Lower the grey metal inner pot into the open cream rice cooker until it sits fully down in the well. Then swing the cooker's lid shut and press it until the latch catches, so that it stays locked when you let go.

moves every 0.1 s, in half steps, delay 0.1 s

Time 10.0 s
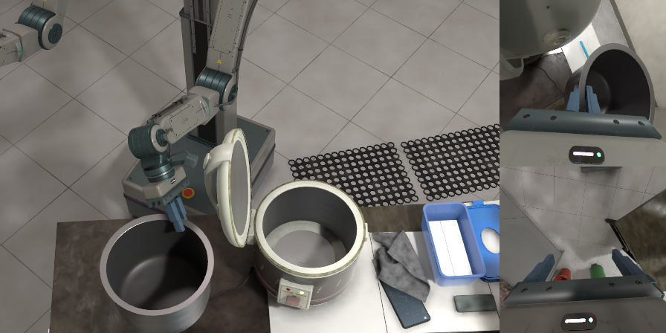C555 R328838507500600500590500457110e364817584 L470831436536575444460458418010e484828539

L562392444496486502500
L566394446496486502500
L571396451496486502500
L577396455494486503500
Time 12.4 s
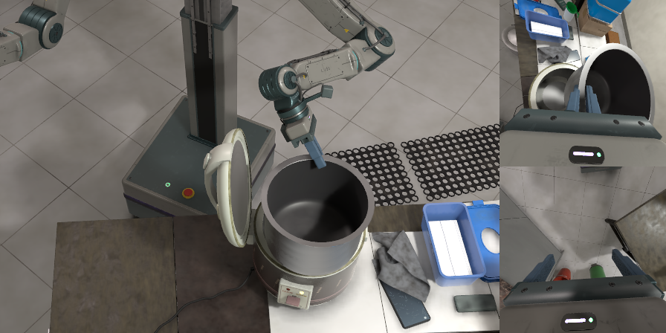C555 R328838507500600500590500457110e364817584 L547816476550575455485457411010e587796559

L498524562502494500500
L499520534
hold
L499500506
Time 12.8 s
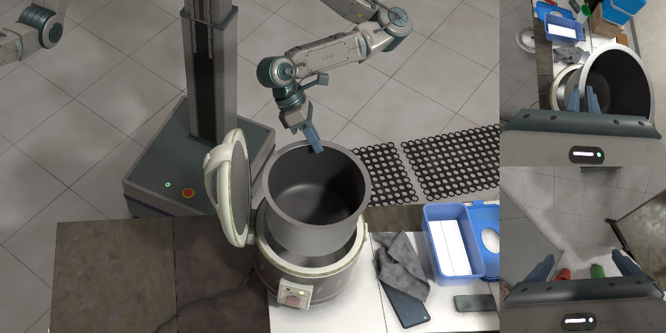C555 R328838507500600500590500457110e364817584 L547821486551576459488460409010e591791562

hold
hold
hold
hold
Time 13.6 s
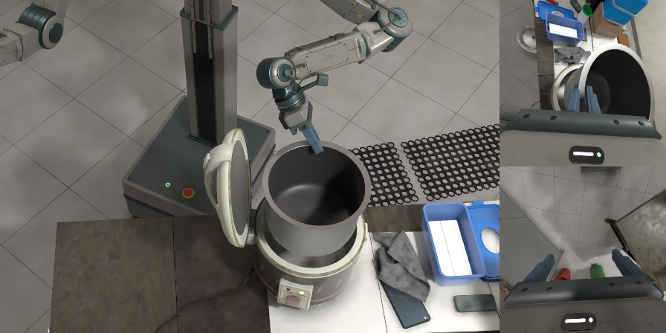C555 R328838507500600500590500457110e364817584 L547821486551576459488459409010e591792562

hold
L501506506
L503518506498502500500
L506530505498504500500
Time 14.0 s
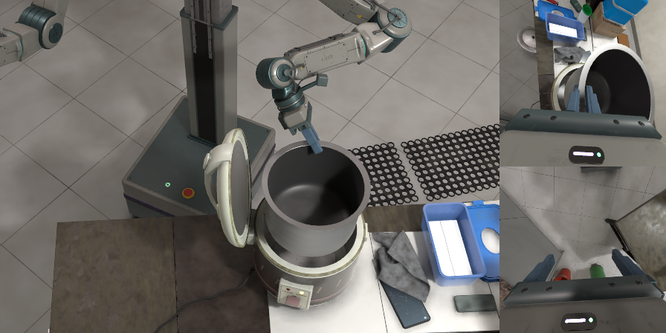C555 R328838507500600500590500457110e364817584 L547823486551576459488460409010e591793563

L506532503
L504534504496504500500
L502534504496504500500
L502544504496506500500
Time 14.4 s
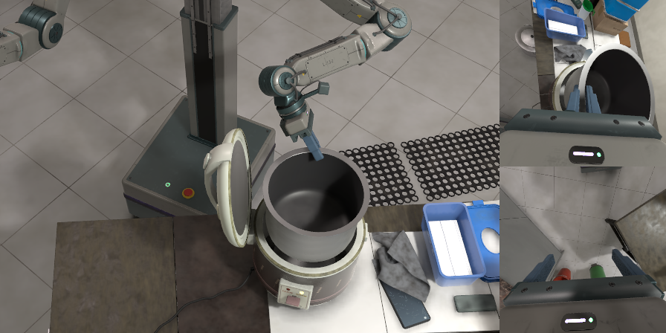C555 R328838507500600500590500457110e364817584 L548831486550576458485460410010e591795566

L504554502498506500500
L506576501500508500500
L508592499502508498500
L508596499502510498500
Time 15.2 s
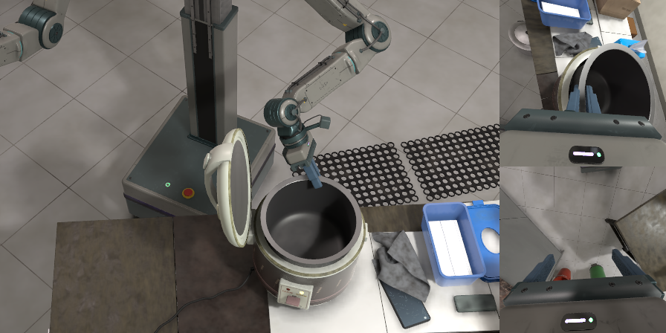C555 R328838507500600500590500457110e364817584 L550859484546577457476464410010e583815578

L500522502498502500500
L500510500
L500504500500500500510
L500498500500500500503
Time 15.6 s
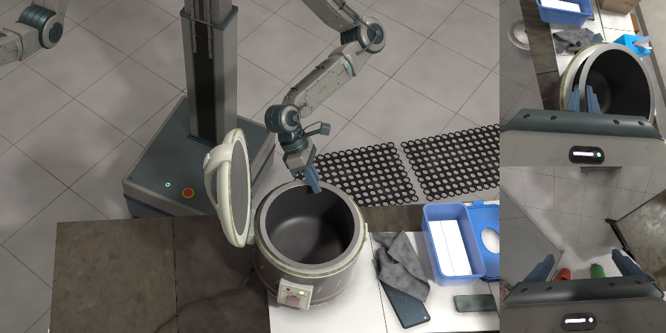C555 R328838508500600500590500457110e364817584 L551862485546578457475465410010e581818579

hold
L498494502
L498494504
L499494506
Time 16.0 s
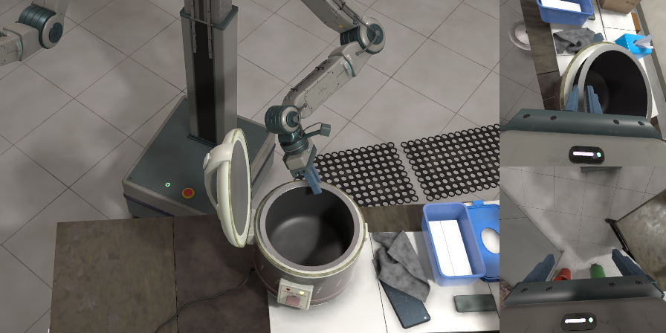C555 R328838507500600500590500457110e364817584 L551863485546578457475465410013e581818580

L501494508
L501494510
L501494510
L499494510
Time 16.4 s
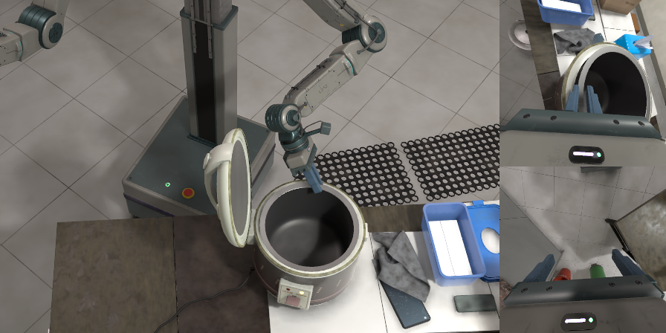C555 R328838507500600500590500457110e364817584 L551862486546578457475465410013e582817580

L499494510
L501494512
L501494512
hold
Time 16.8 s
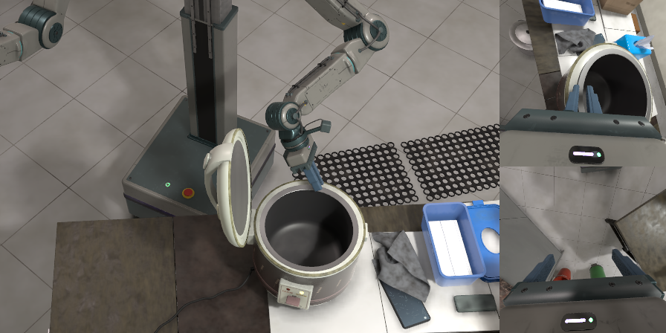C555 R328838507500600500590500457110e364817584 L551862487546578457475465410013e584815581

hold
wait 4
L502498502
hold
hold
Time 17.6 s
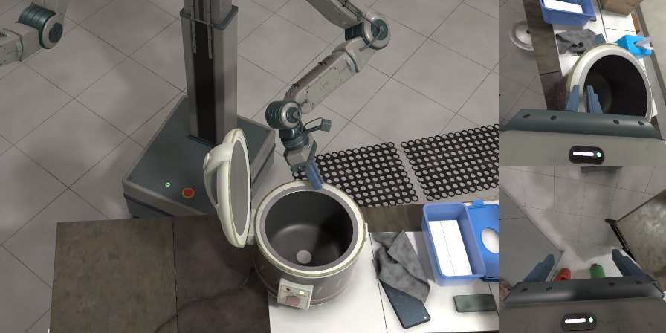C555 R328838507500600500590500457110e364817584 L551862487546578457475465410013e584815581

hold
L495482508494502497500
L489464513489502493516
L480442524479504486500
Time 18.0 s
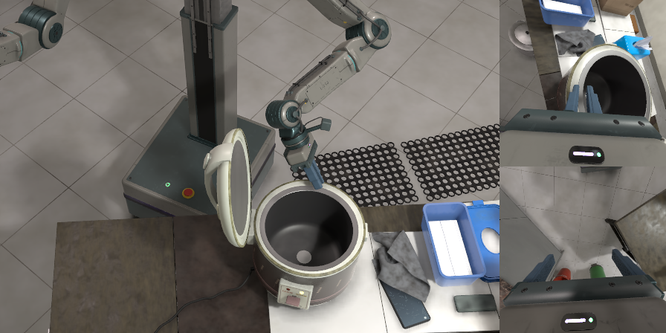C555 R328838507500600500590500457110e364817584 L551860488547576454474463411013e585814581

L470426535474506481537
L459418548470508477500
L452418558468508475535
L445426563471510473500
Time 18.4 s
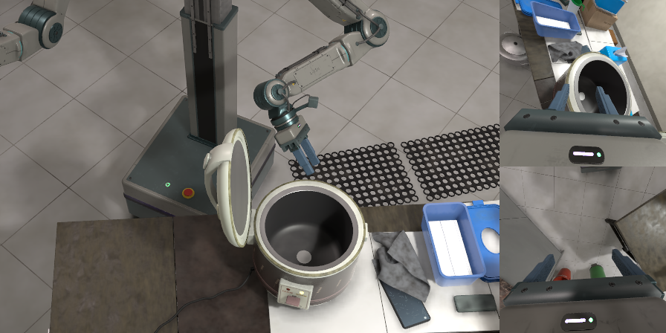C555 R328838507500600500590500457110e364817584 L544847495553560440464452420070e582820589

L439432564473510473512
L433438564477512474500
L426440561477514474500
L412438552479516472500
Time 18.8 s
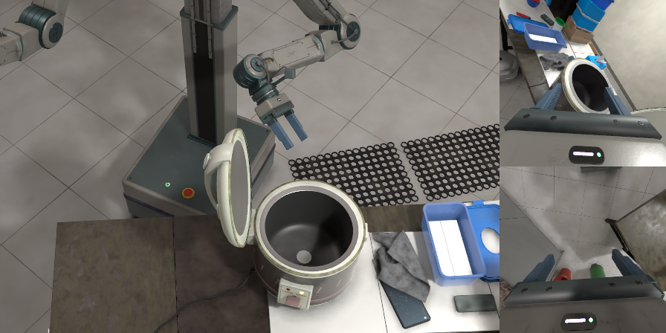C555 R328838507500600500590500457110e364817584 L533836506556541428451447431082e563838608

L403436541481518470500
L395430522485520470500
L391424501487524471500
L394420477489528471500
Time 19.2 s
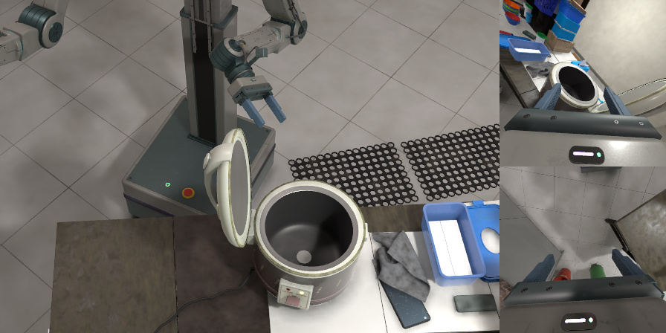C555 R328838508500600500590500457110e364817584 L515824511553524418434451443082e524851627

L399420460491532473500
L413424447492532475500
L425428444496532480500
L445442450497526486500
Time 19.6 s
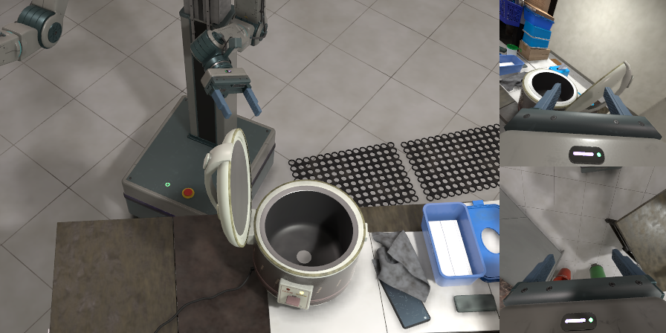C555 R328838508500600500590500457110e364817584 L500812504541514410420459457082e505852626

L461458464499520490500
L480476482499512494500
hold
hold
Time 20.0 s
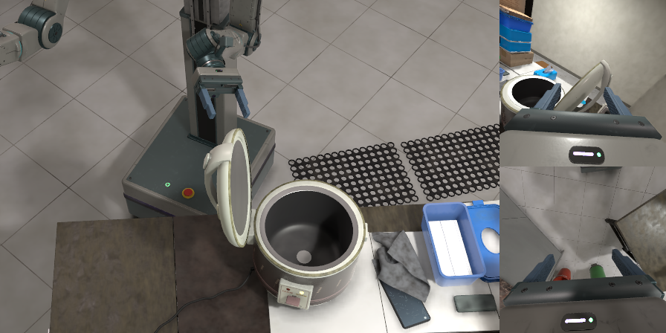C555 R328838507500600500590500457110e364817584 L493805497532511406413464466082e500854617

hold
hold
hold
hold
L502500500
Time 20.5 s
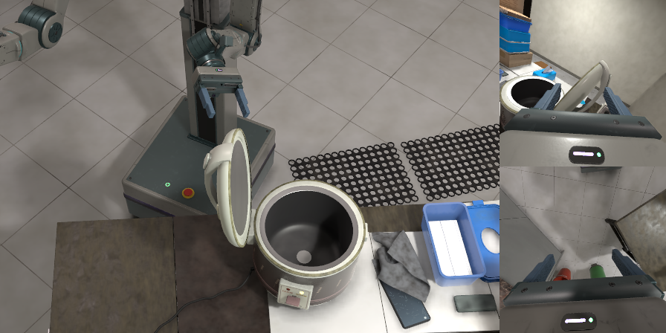C555 R328838508500600500590500457110e364817584 L493805497531511406413464467082e500854617

L502500500
hold
hold
hold
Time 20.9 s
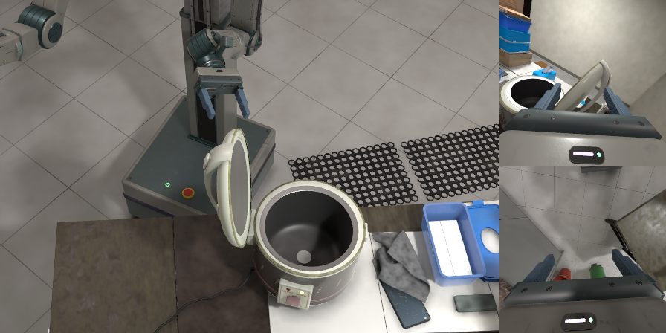C555 R328838508500600500590500457110e364817584 L493805497531511406413464467082e501854617

L508500485
L513502467
L519504452
L524506444
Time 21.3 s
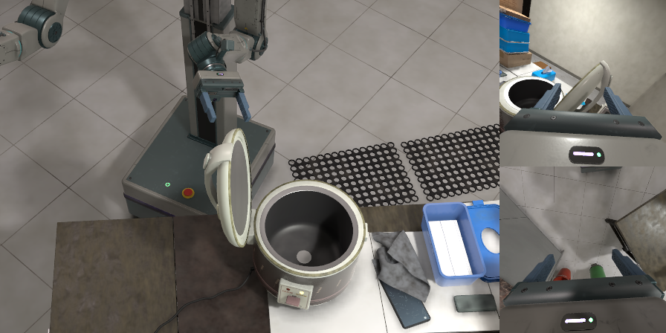C555 R328838508500600500590500457110e364817584 L495806492531511406413464467082e508855609

L531504447500498500500
L543502456498494498500
L561500470496492498500
L582502482498490498500
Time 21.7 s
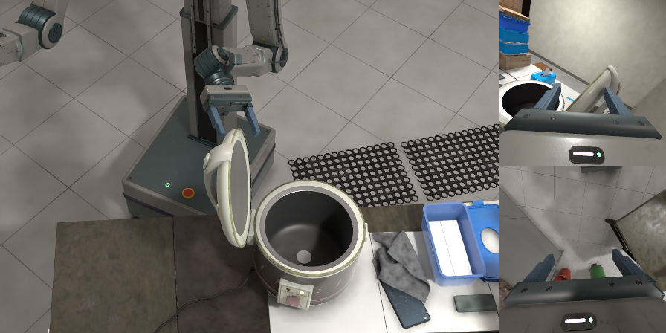C555 R328838507500600500590500457110e364817584 L502807483534509406413465465082e525853597

L606512486502488502500
L624522484505486507500
L630536483507488511500
L626550482511490515500
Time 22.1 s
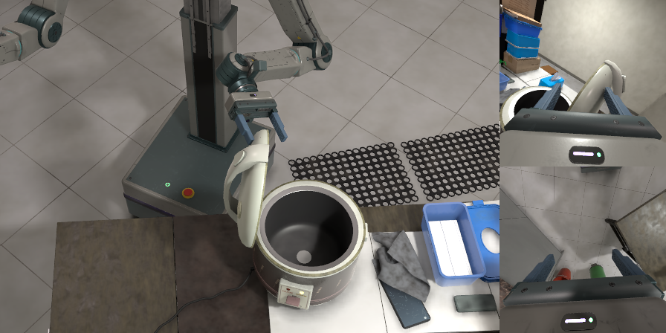C555 R328838508500600500590500457110e364817584 L522810481540512409417462459082e560838589

L614560483512494517500
L596560485512496519500
L579556492510500521500
L568554499508502523500
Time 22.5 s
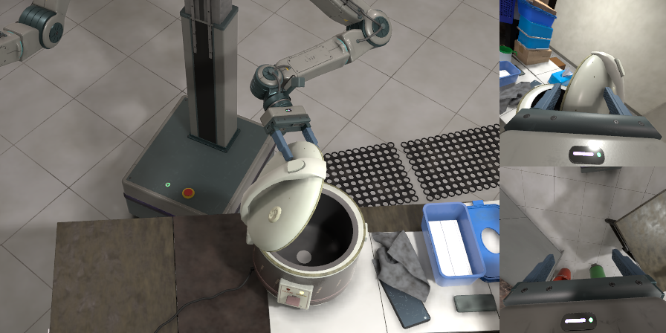C555 R328838507500600500590500457110e364817584 L541822477540522411423456454082e590808583

L558556504506504525500
L554558503503506526500
L548564503501508528500
L542566502499508528500
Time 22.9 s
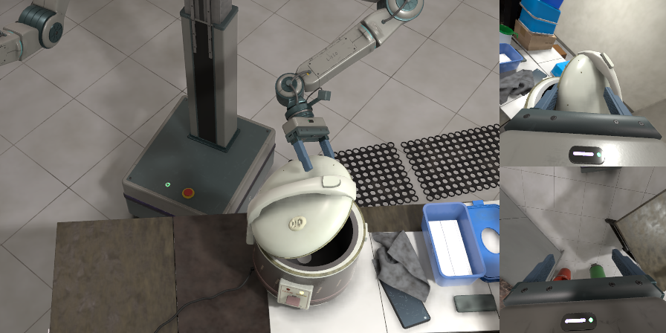C555 R328838508500600500590500457110e364817584 L551833478532530410429445456082e601780575

L536566504497508530500
L530562505495508528500
L521552506493508525500
L517544508494506521500
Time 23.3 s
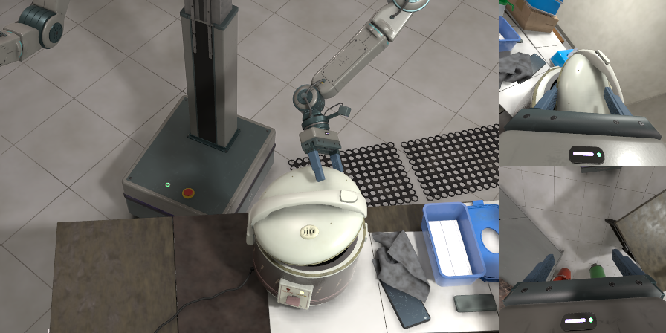C555 R328838507500600500590500457110e364817584 L557845478522532408438432462082e602776577

L513536507494504518500
L511530509494504516500
L515522516495504512500
L520514524495502508500
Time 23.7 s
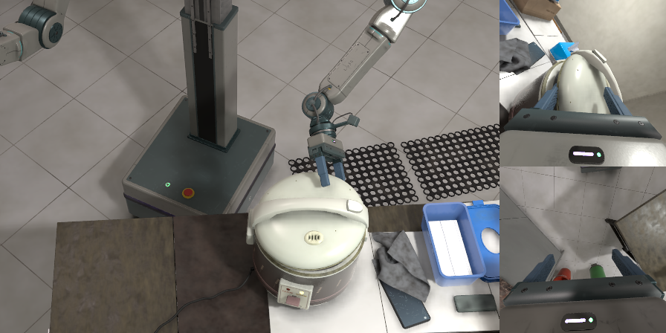C555 R328838507500600500590500457110e364817584 L560852479516531406444424466082e602781582

L525508531497502506500
L529508533500500502500
L522518524
L513530513
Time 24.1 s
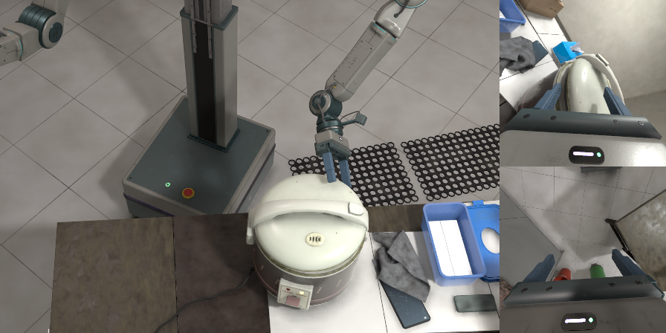C555 R328838507500600500590500457110e364817584 L564854483515530406446423467082e603775581

L505536507
L501536506
L500534504
L498532504
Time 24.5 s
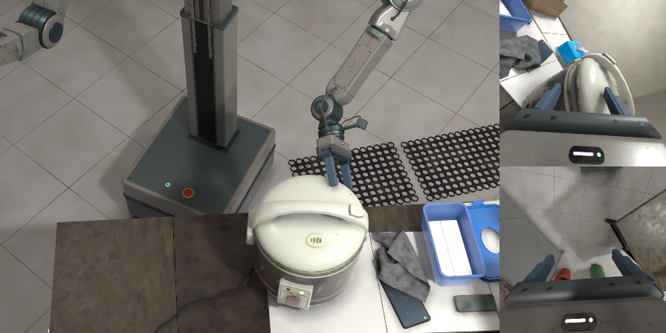C555 R328838508500600500590500457110e364817584 L565861484515530406446423467082e601789592

L498528502
L498524500
L500520500
hold
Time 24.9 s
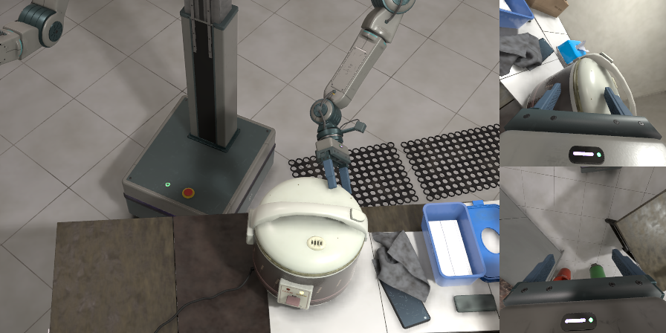C555 R328838508500600500590500457110e364817583 L565863485515527405447421469083e599796596

hold
hold
hold
L502496496
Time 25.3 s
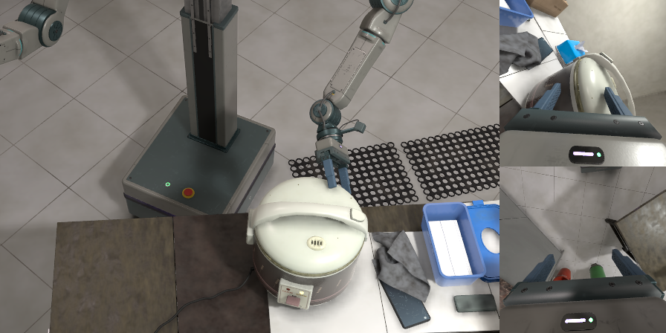C555 R328838508500600500590500457110e364816583 L565864485515526405448420470083e598797597

L500472498
L485442509
L465418525
L439418546
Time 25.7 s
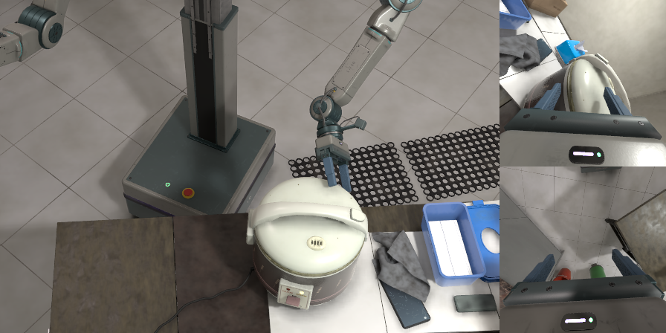C555 R328838507500600500590500457110e364817583 L563856485515530406446422467082e603780586

L424428559
L432446554
L452462539
L476478520
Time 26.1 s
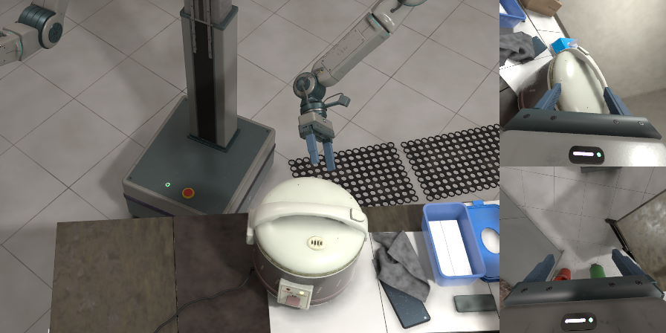C555 R328838508500600500590500457110e364817584 L551846494515530406446423467082e604771578

L489490509
hold
hold
L500494504
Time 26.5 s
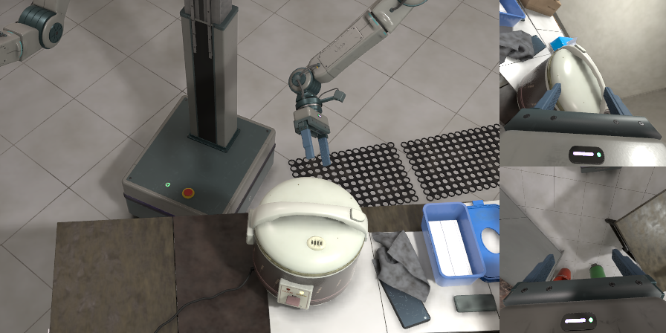C555 R328838507500600500590500457110e364817584 L550845495515530406446423467082e604772579

hold
hold
hold
hold
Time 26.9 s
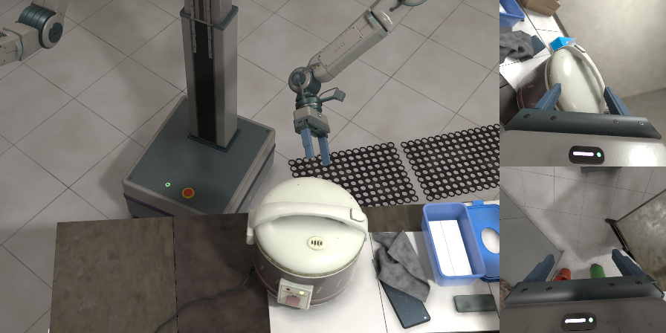C555 R328838507500600500590500457110e364817584 L550845495515530406446423467082e604771578

hold
hold
hold
hold
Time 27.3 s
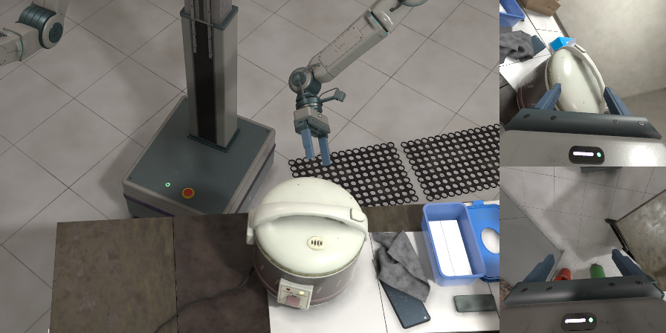C555 R328838507500600500590500457110e364817584 L550845495515530406446423467082e604771578

hold
hold
hold
hold
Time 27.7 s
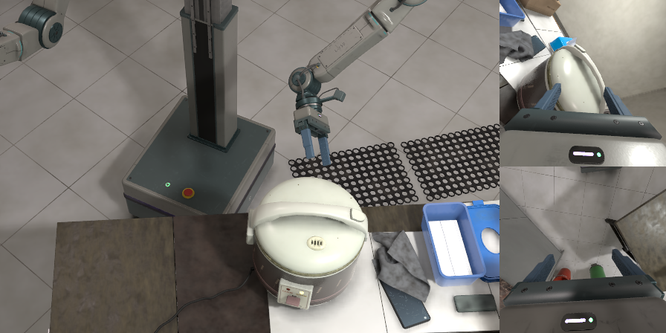C555 R328838507500600500590500457110e364817584 L550845495515530406446423467082e604771578

done
